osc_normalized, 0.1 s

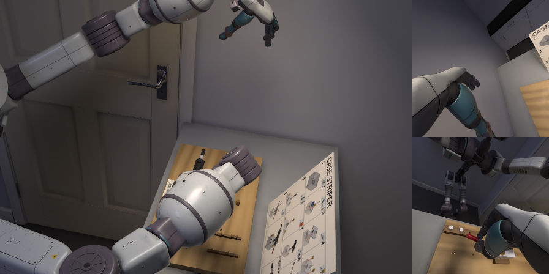R 723 -173 136, -4 2 -100, -75 66 4, 0, tips 21 44 152, 25 70 155, 9 56 78. L 940 195 476, -16 34 -93, -99 -4 16, 119, tips 21 14 152, 30 -130 154, 6 -130 154. Base. Camera 548 -1090 1157, 17 76 -63, 98 -17 6

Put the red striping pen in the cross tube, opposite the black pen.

[-0.018, 0.005, -0.008, 0.010, 0.002, 0.097, 1.00, 0.000, 0.000, 0.000, 0.000, 0.000, 0.000, 0.000, 0.000, 0.000, 0.000, 0.000, 0.000, 0.000, 0.000, 0.000, -1.00, 0.000, 0.000, 0.000, 0.000, 0.000, 0.000, 0.000, 0.000, 0.000, 0.000, 0.000, 0.000]
